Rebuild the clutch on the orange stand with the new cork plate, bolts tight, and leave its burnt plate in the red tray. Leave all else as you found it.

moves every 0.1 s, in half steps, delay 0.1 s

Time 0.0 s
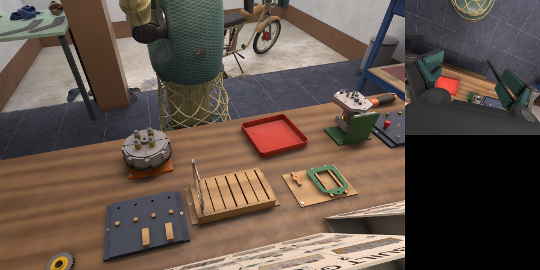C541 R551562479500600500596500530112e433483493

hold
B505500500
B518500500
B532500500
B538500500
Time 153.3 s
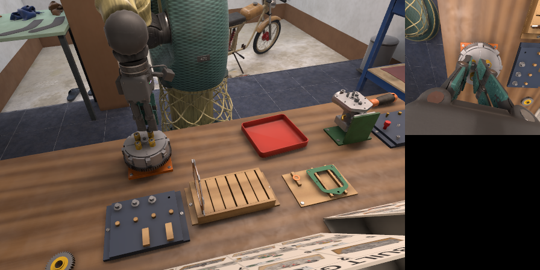C541 R461603384500600500490500400015e423482479

R499504501500518500485
hold
R500500500
hold
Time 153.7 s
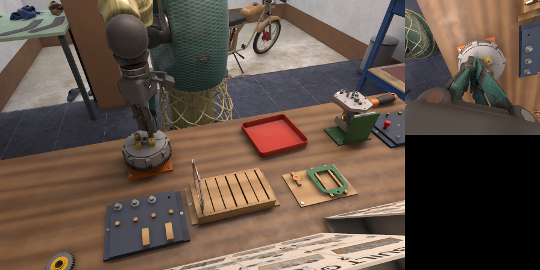C541 R461604384500600500468500405002e429481480

hold
hold
R500500500500484500500
R500500500500464500500
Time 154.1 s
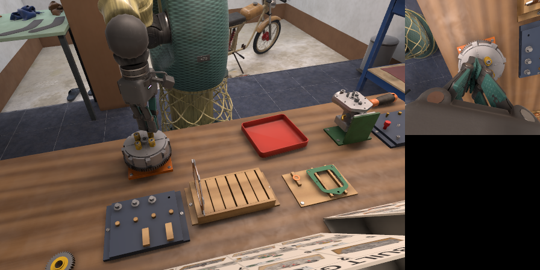C541 R461604384500600500470500405001e429481480

R500500500500444500500e449510489
R500500500500428500500
R500500500499410499500e415524480
R500500500499394499500
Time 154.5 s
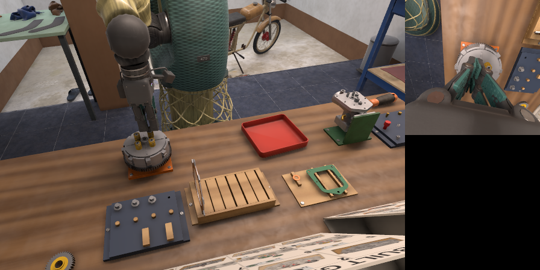C541 R461604384499600500516500401001e420483477

R500500500500386497500e401542471
R500500500501386499500e404548469
R501500501500386500500
R501500501499386499500e419552470
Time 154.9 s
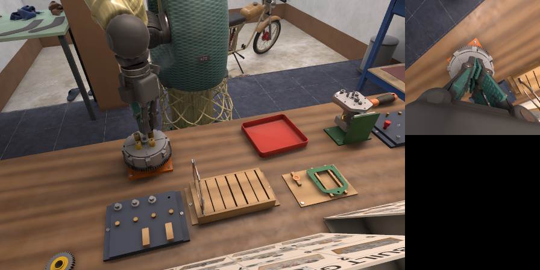C541 R461604384500600500584500446001e400491472

R501500501500386500500
R500500500501386499500e431558470
R501500501501386499500
R501500501500386497500e443558474
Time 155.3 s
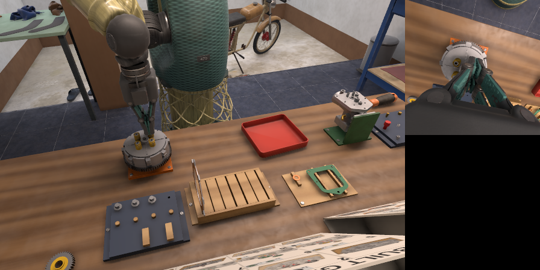C541 R461604384500600500596500529000e384502466

R501500501499386499500
R501500501500386500500e456554476
R501500501500386500500
R501500501500390500500
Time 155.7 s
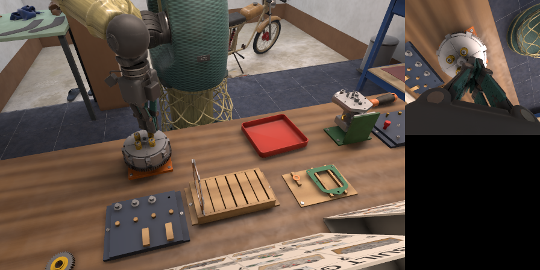C541 R461604384500600500540500592000e374514460

R501500501499392499500e472544483
R501500501499390499500
R500500500501390499500e475544483
R501500501500392500500
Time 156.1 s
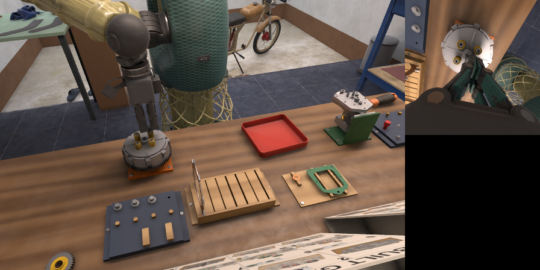C541 R461604384500600500460500592000e367523457

R501500501500394500500
R501500501501394499500e483536486
R501500501501402499500
R501500501501412499500
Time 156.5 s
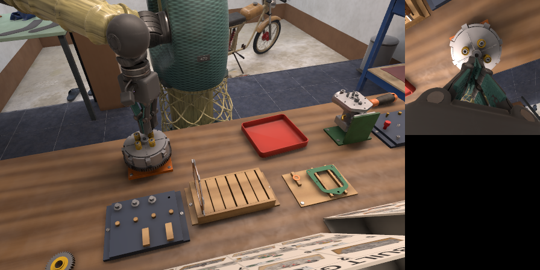C541 R461604384500600500406500535000e364531454

R501500501499430499500e490524493
R501500501500448500500
R500498500500466500500
R503494500
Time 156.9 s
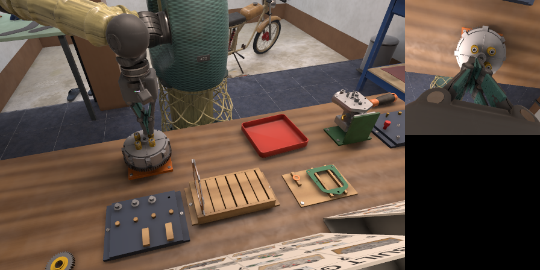C541 R461604384500600500401500488000e362536452

R501492501
hold
hold
hold
R501476501
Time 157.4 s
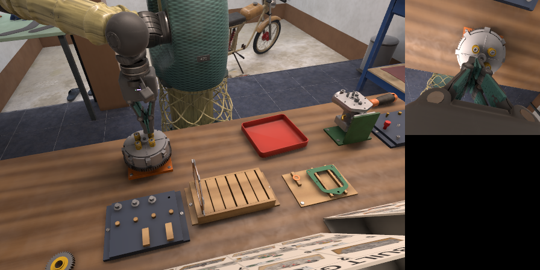C541 R461603384500600500401500485000e362536452

R503456497
R510458476
R518478453e537494477
R527498425e552500462
